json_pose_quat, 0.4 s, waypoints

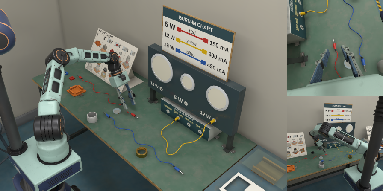R 582 149 75, 3 -47 -88, -100 -4 -1, 49. Base. Camera -380 -1050 1229, 54 61 -58, 74 -67 -1
{"arm": {"position": [0.582, 0.149, 0.075], "rotation": [0.166, 0.700, -0.671, 0.179], "gripper": 0.049}, "base": [0.000, 0.000, 0.000]}

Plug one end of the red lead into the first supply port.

{"arm": {"position": [0.583, 0.156, 0.068], "rotation": [0.165, 0.688, -0.685, 0.176]}}
